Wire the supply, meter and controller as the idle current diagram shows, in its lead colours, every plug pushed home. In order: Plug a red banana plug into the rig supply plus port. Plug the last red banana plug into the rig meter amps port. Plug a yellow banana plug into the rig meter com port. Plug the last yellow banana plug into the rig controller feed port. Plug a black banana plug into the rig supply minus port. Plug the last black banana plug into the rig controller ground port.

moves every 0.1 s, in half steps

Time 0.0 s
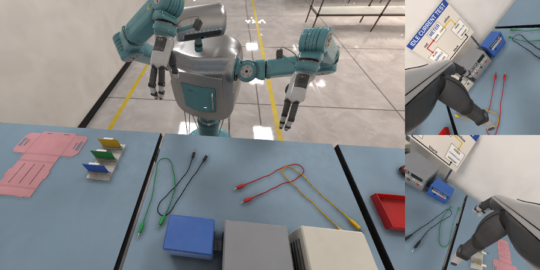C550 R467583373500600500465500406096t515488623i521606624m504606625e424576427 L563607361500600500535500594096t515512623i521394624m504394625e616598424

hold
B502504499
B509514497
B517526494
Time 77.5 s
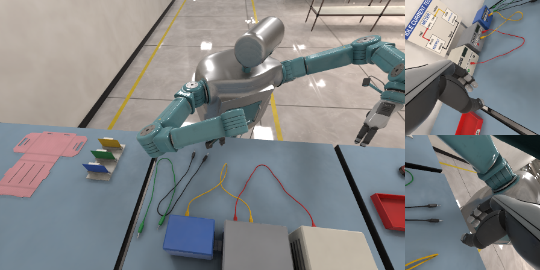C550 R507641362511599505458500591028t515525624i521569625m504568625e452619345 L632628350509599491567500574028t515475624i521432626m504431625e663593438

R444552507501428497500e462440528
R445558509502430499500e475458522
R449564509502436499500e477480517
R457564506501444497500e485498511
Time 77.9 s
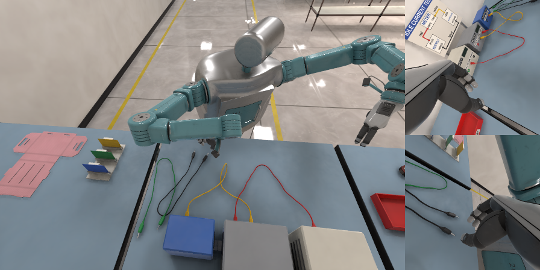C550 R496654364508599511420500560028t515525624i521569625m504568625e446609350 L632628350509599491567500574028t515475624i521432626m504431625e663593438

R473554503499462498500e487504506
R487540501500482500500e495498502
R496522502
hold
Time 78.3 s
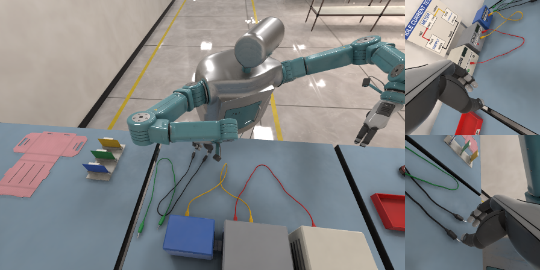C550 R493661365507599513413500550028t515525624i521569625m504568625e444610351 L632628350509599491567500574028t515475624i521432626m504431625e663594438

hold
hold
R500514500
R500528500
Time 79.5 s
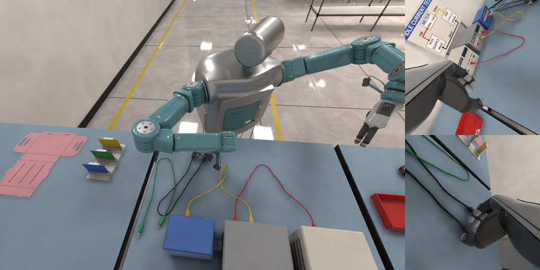C550 R493678365506599512413500549028t515525624i521569625m504568625e445617349 L632628350510599491567500574028t515475624i521432626m504431625e663593438

hold
R500504500t500502500i500498500m500498500
R500506500t500504500i500496500m500496500
hold
Rt500504500i500496500m500496500
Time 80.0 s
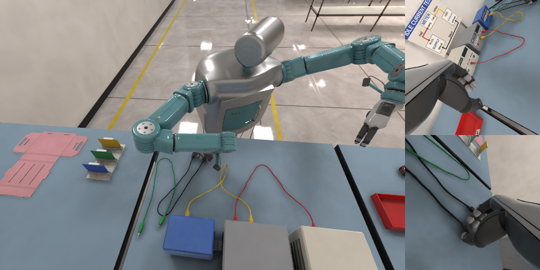C550 R493679365507599512413500549023t515528624i521566625m504565625e445618349 L632628350509599491567500574028t515475624i521432626m504431625e663593438

Rt500503500i500496500m500496500
Rt500503500i500496500m500496500
Rt500503500i500496500m500496500
Rt500503500i500496500m500496500
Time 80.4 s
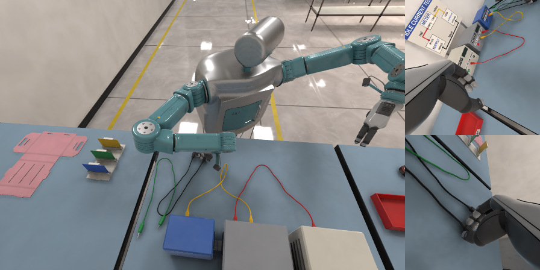C550 R493679365507599512413500549014t515532624i521561625m504560625e445618349 L632628350509599491567500574028t515475624i521432626m504431625e663593438

Rt500503500i500496500m500496500
R500498500t500504500i500495500m500496500
R502486499500502500500t500503499i500498499m500499499
R508468499500506500500t501511496i499493497m500497498
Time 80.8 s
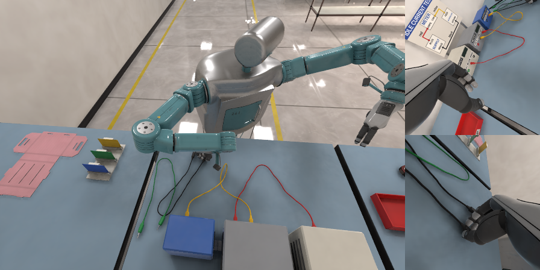C550 R493678365507599512413500550010t515533625i521558626m504557625e445617349 L632628350509599491567500574028t515475624i521432626m504431625e663593438

R524444496500518500500t502520493i499489495m500495497
R542428490500532500500t502522492i499487495m500494497
R558434488500548500500i499486495m500493497e524462494
R570450485500560500500e527468492
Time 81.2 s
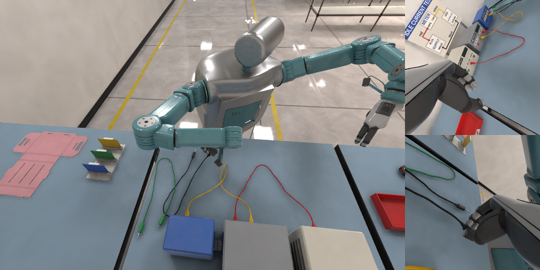C550 R501665363509599510426500568008t516535624i520558625m504558625e449611348 L632628350510599491567500574028t515475624i521432626m504431625e663593438

R573466483500568500500e527478492
R573478483501570497500i500486494m501493497e517488495
R573486483501570497500e515492495
R573490481500570500500e514492496
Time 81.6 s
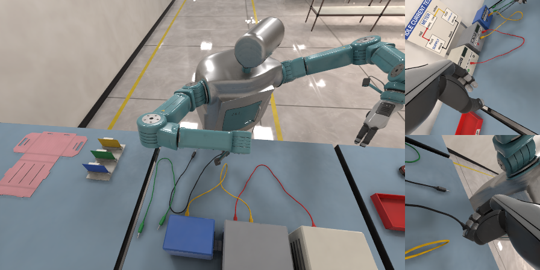C550 R515659360513599505462500593008t515535624i520557625m504557625e454607347 L632628350510599491567500574028t515475624i521432626m504431625e663594438

R572494479500570500500e510492498
R573498477499570498500e508492499
R574498470499570498500
R572498466499570498500
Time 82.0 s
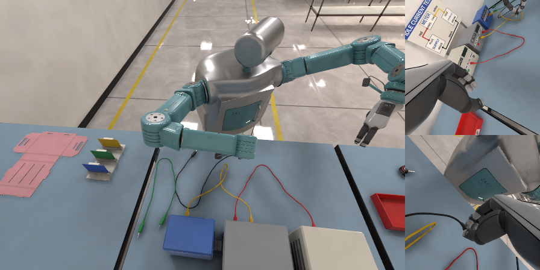C550 R533658354513599497519500598008t515535624i521557625m504557625e457605346 L632628350510599491567500574028t515475624i521432626m504431625e663593438

R572498460499570498500e513488499
R569500454499570498500e515484500
R570500450497570499500e523480498
R570502445497568499500e526478500
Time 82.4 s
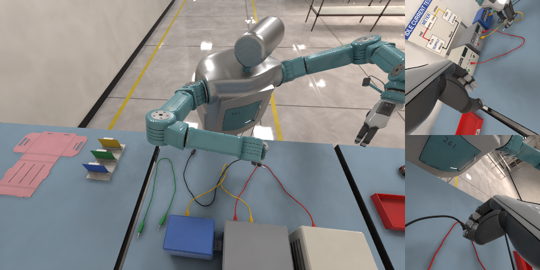C550 R548657345510599491565500576008t515535624i521557625m504557625e462602345 L632628350510599491567500574028t515475624i521432626m504431625e663593438

R568504440499566498500e537476499
R566504436499566498500e544472500
R565508430497566499500e549470502
R565510424497564499500e563470503
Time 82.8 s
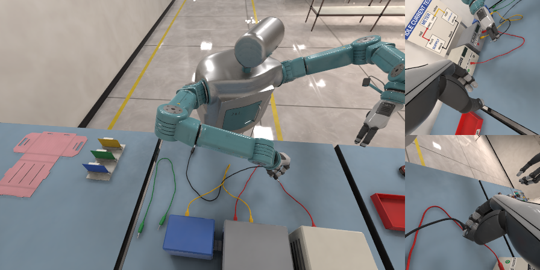C550 R562658331504599488593500536008t515535624i521557625m504557625e471597345 L632628350510599491567500574028t515475624i521432626m504431625e663593438

R560516417497560499500e571476504
R555526411497556499500e573488503
R541534410497546499500e563514494
R526538419497532499500e546536486 Le500500500
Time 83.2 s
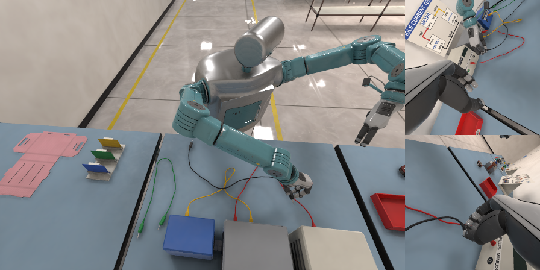C550 R573662313500599487600500497008t515535624i521557625m504557625e486595345 L632628350510599491567500574028t515475624i521432626m504431625e663593438

R510536439498518501500e529538487
R503526462498508501500
R499514483
R499506494497500499500
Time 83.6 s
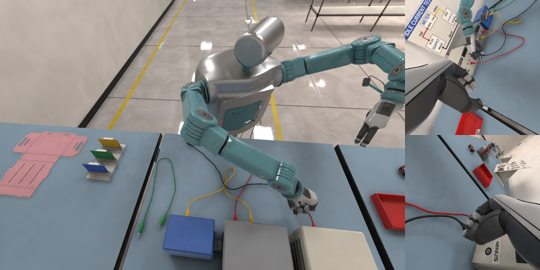C550 R575668304498599487599500489008t515535624i521557625m504557625e491601343 L632628350510599491567500574028t515475624i521432626m504431625e663593438

hold
hold
R497500488503498501500
R494498476504496500500
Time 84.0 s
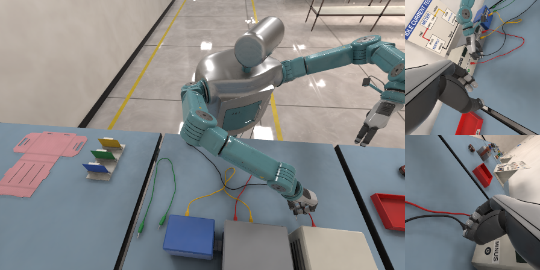C550 R575668303499599486599500489008t515535624i521557625m504557625e491602343 L632628350509599491567500574028t515475624i521432626m504431625e663593438

R493500470506496499500
R493500468506496499500
R496500471
R498500475
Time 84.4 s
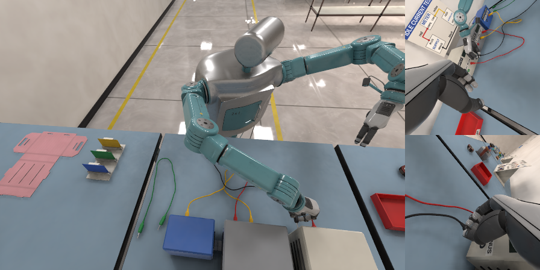C550 R573668297499600491600500492008t515535624i521557625m504557625e492609341 L632628350510599491567500574028t515475624i521432626m504431625e663593438

R498500481
R497500484
R497500484
R498500486
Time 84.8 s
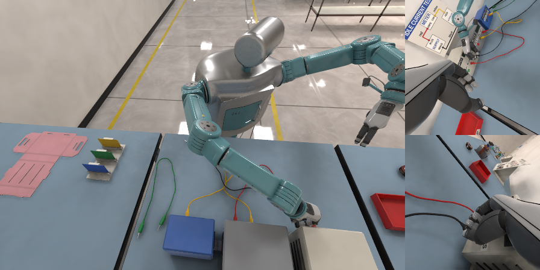C550 R573668293499600491600500492008t515535624i521557625m504557625e494611341 L632628350510599491567500574028t515475624i521432626m504431625e663593438

R499500492
hold
hold
R498502490t502525490i499485494m500492497
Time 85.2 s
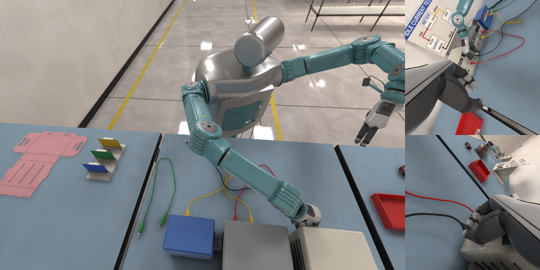C550 R573668292499600491600500492008t515535624i521557625m504557625e495612341 L632628350509599491567500574028t515475624i521432626m504431625e663593438

R497502484500498500500t503531485i499481491m501490495
R496502482498494501500i499480491
R495502483500492500500t503532485i500478490m501489495
R492500482500494500500
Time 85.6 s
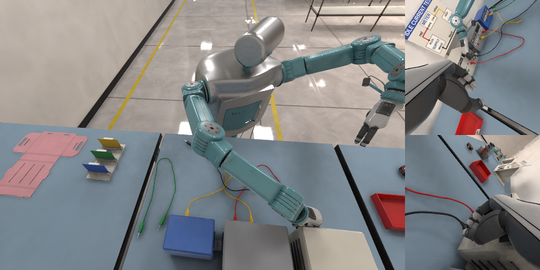C550 R572668290499600491600500496007t517536624i522558625m505557625e498614341 L632628350510599491567500574028t515475624i521432626m504431625e663593438

R492502482500496500500
R494502481
R494504481
R493504479t498531485
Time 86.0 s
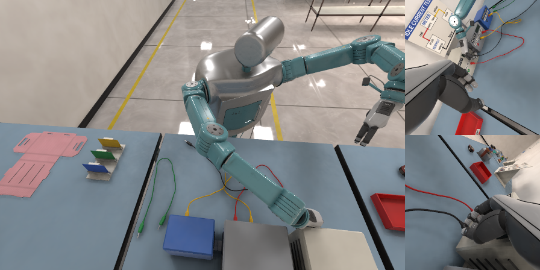C550 R572668288500600492600500498007t520536624i525558625m505557625e500616342 L632627350509599491567500574028t515475624i521432626m504431625e663593438

hold
R499502492498506501500
R498502496496510500500
R498502496497508499500
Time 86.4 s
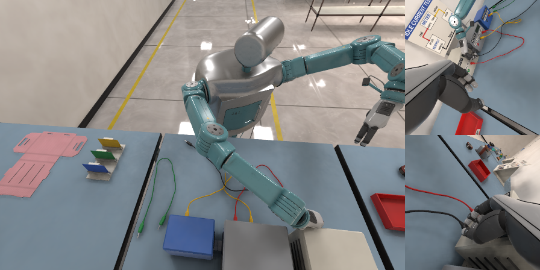C550 R572668288499600491600501496007t519536624i524558625m505557625e499615341 L632628350509599491567500574028t515475624i521432626m504431625e663593438

R498502496
hold
hold
R497502499500500500500t498517494i497489496m500494498 L497502503500506500500
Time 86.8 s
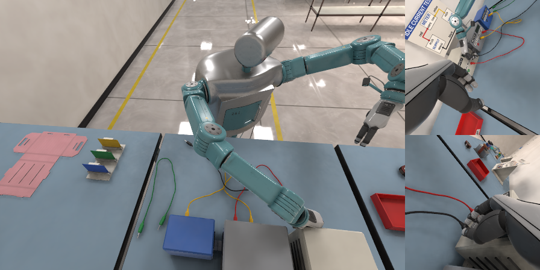C550 R572668288499600490600500494007t518536624i524557625m505557625e499615341 L632628350510599491567500574028t515475624i521432626m504431625e663593438

R498502501t501500500i500499500m500499500 L494504511500514500500
Rt500499500i500501500m500501500 L492506521500524500500
Rt500498500i501501500m500501500 L488508527500534500500
R499502503i500502499m500502499 L486510532500538500500
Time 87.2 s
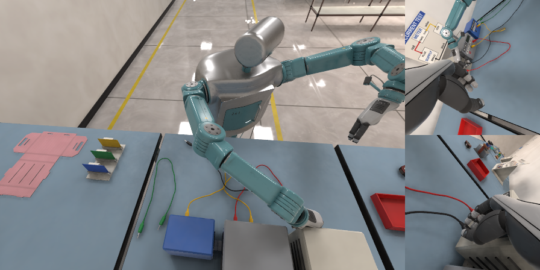C550 R572668288499600490600500493011t519533624i525560626m505559626e498615341 L630629355508599489581500559028t515475624i521432626m504431625e664596439

R500498504t500498499i500502499m500503499 L486510532500538500500
R501480506t499492500i500509499m500509499 L486508532500538500500
R502460514t498492500i498510500m500509500e493468503 L486508532502540499500
R502438540t497494501i497507501m500506501e473440508 L486508532502540499500
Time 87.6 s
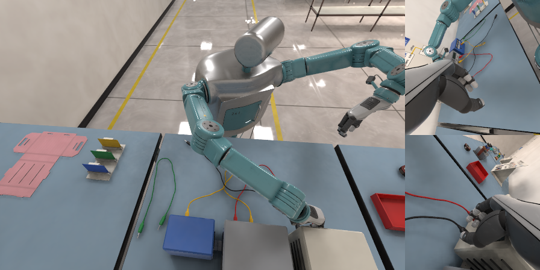C550 R572664290499600490600500494024t518528624i524567625m505566625e497611341 L627631361505599487593500537028t515475624i521432626m504431625e665598440

R497426567i497502500 L486508532501538502500
R469430579i498499500 L487508534501538502500
R441440580 L486508532500538500500
R423448578e395438531 L485510531500538500500
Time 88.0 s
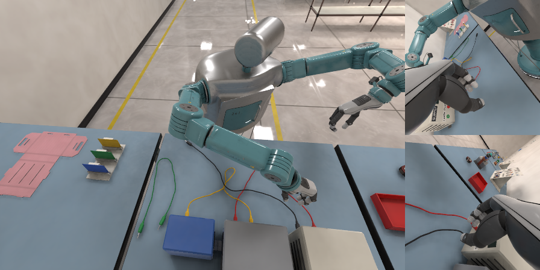C550 R564648307499599489600500493029t516525625i521569625m505568626e481596345 L624633368501599486600500506028t515475624i521432626m504431625e666600439

R415450575e399446538 L486510532500538500500
R414450573e401458543 L488508532502538499500
R411452572e398484541 L488508532502538499500
R410452568e397504539 L485508531500540500500
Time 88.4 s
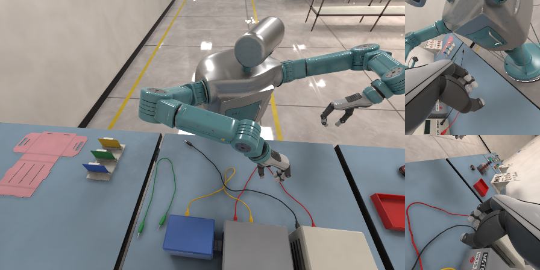C550 R546638322500599490600499493028t515525625i521569625m505568626e459587354 L621634375497599487597500477028t515475624i521432626m504431625e666601438

R409452566e403518538 L486510532500538500500
R414456562e412524539 L487508530500536500500
R424462555e427532532 L490508526502532499500
R443472540e451536517 L491506519502524499500
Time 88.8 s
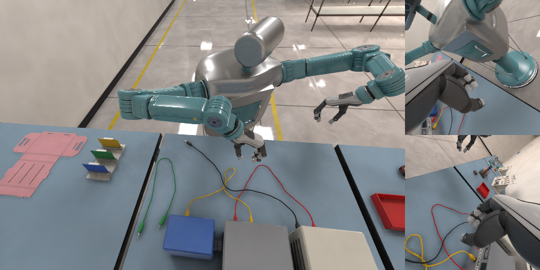C550 R529629335500599489600499493028t515525625i521568625m505568626e440592362 L618636382494599488589500454028t515475624i521432626m504431625e666602437

R464482522e475526507 L494504511500514500500
R482492508e488514503 L498502505500506500500
hold
hold
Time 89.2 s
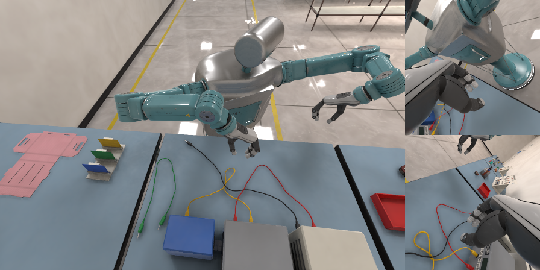C550 R525628337500600490600500493028t515525625i521568625m505568626e436596363 L617637383493599488586500450028t515475624i521432626m504431625e666602436

hold
hold
R500500500
B500499498
B499497491
